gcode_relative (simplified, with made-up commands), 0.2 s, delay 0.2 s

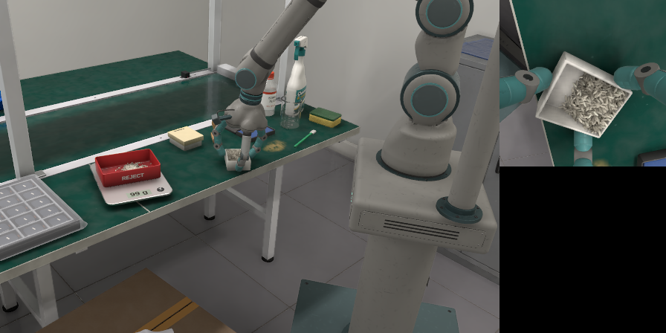R 473 -131 776, 15 -5 -99, 35 -93 10, 73, tips 0 -44 178, 40 23 179, -41 24 179. Camera 196 1142 1463, 16 -86 -48, -97 -22 6

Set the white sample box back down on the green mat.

G91 G1 X0.0 Y0.0 Z0.0 A0.0 B0.0 C0.0 S90.1
M100 (thumb) 0.0 -9.4 0.1
M100 (index) 6.6 4.5 0.2
M100 (middle) -6.7 3.5 0.1
